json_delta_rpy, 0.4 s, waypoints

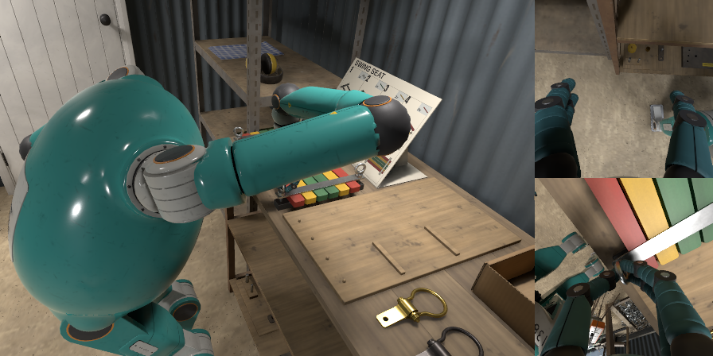R 368 -11 896, 1 -1 -100, 88 -47 1, 0, tips 0 -8 145, 12 2 144, -12 14 148. L 163 372 583, 51 0 -86, 0 -100 0, 126, tips 0 75 145, 12 -74 147, -12 -74 147. Base. Camera 6 -721 1441, 34 76 -55, 92 -39 3

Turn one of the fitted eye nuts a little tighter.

{"right": {"position": {"x": 0.0, "y": 3.0, "z": 6.1}, "rotation": {"roll": 0.3, "pitch": 0.1, "yaw": 7.4}, "grip": 0.12, "thumb": {"thumb_x": 0.0, "thumb_y": -10.0, "thumb_z": 0.4}, "index": {"index_x": 0.0, "index_y": 12.3, "index_z": 0.7}, "middle": {"middle_x": 0.0, "middle_y": 7.5, "middle_z": -0.4}}, "left": {"position": {"x": -0.1, "y": 0.3, "z": -0.1}}}
